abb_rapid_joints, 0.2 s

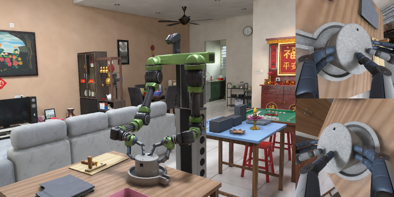R joints -19 27 64 -101 94 -121, 559 156 941, 3 72 -70, 65 -54 -53, 47, tips 0 -34 146, 12 30 146, -12 31 146. L joints 32 -11 112 77 -87 72, 497 255 942, 63 -31 -71, 17 -84 52, 53, tips 0 37 145, 12 -32 146, -12 -33 146. Torso joints 673. Base. Camera 1550 1457 1502, -63 -76 -12, -77 64 -3
T_ROB_R: MoveAbsJ [-19.0,26.5,63.7,-101.1,94.5,-120.5], vmax, fine, tool0;
T_ROB_R: g_MoveTo 47.1;
T_ROB_R: Set_thumb [0.0,-33.9,145.6];
T_ROB_R: Set_index [11.5,29.5,145.6];
T_ROB_R: Set_middle [-11.5,31.2,145.6];
T_ROB_L: MoveAbsJ [31.8,-11.3,111.6,77.0,-86.8,71.7], vmax, fine, tool0;
T_ROB_L: g_MoveTo 52.9;
T_ROB_L: Set_thumb [0.0,37.4,145.5];
T_ROB_L: Set_index [11.5,-32.0,145.5];
T_ROB_L: Set_middle [-11.5,-33.2,145.7];
Set_torso [673.3];
Set_base [0.0,0.0,0.0];

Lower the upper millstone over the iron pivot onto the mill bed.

T_ROB_R: MoveAbsJ [-18.9,27.4,63.5,-100.4,95.4,-120.2], vmax, fine, tool0;
T_ROB_R: g_MoveTo 13.5;
T_ROB_R: Set_thumb [0.0,-33.7,145.6];
T_ROB_R: Set_index [11.5,-3.8,134.5];
T_ROB_R: Set_middle [-11.5,-4.1,134.0];
T_ROB_L: MoveAbsJ [33.3,-10.2,111.4,78.6,-88.9,71.9], vmax, fine, tool0;
T_ROB_L: g_MoveTo 20.9;
T_ROB_L: Set_thumb [0.0,37.8,145.5];
T_ROB_L: Set_index [11.5,-1.6,137.0];
T_ROB_L: Set_middle [-11.5,0.4,135.7];
Set_base [0.1,-0.1,0.0];
